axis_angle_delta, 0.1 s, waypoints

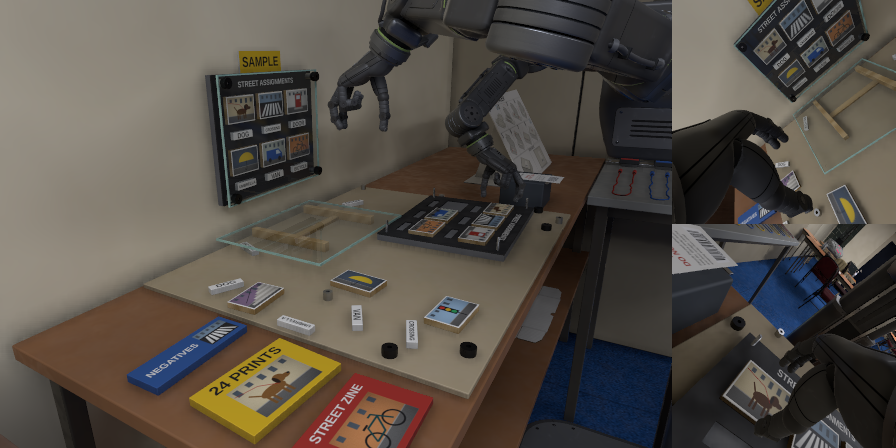R 337 -157 69, 0 1 -100, -100 -5 0, 63, tips 13 1 105, 20 76 105, 5 78 105, -8 35 49, -18 34 44. L 461 301 288, 0 -1 -100, -100 -6 0, 63, tips 12 -2 105, 20 -77 106, 5 -77 105, -8 -34 55, -18 -33 50. Base. Camera 59 1018 394, 51 -80 -32, -85 -53 -2

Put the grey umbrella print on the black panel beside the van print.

right position: 0.0 0.0 3.0; rotation: -0.36 0.93 0.05 0.2; gripper: 6.4; thumb: 0.0 0.0 0.0; index: 0.0 0.0 0.0; middle: 0.0 0.1 0.0; ring: 0.0 -0.1 0.4; little: 0.0 0.0 0.4
left position: 0.1 0.0 0.1; rotation: -0.31 0.50 -0.80 0.4; gripper: 6.3; thumb: 0.0 0.0 0.0; index: 0.0 -0.1 0.0; middle: 0.0 -0.1 0.0; ring: 0.0 0.0 0.0; little: 0.0 0.0 -0.1
base: 0.1 0.0 0.0
